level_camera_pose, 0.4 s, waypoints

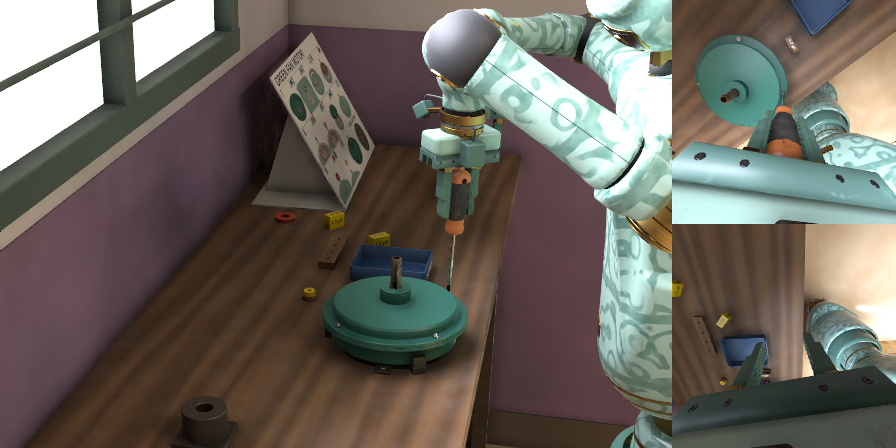R 251 610 1857, 0 100 0, 100 0 -4, 52. L 188 602 1580, -3 100 -1, 91 3 42, 31. Base. Camera 801, 0 37 93, 100 -1 0
R563652714500600500600500496052 L547651645497600499591503542031 B500500500

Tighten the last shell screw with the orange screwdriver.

R563653714 L547652645498600499585501447023
